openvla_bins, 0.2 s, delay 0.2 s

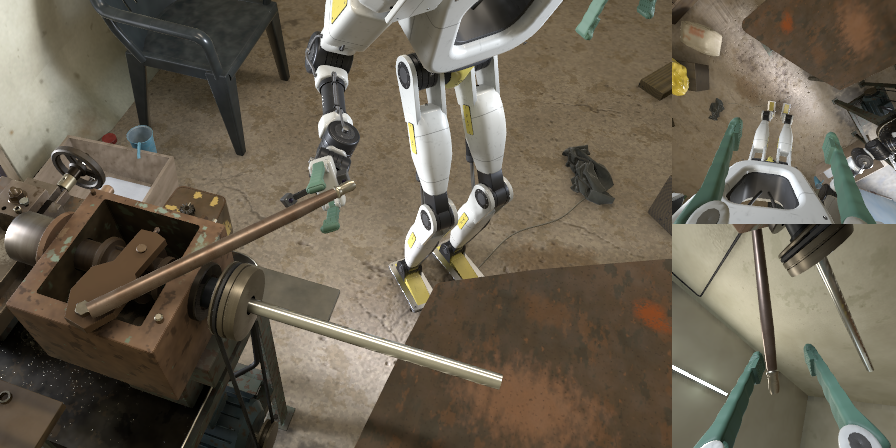R -22 -31 1114, -4 35 -93, 31 89 33, 62. L 499 -364 1117, 1 61 80, -90 35 -26, 124. Camera 2025, -1 -61 -80

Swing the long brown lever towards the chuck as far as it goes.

127 132 110 127 128 128 127 128 128 128 128 128 128 255
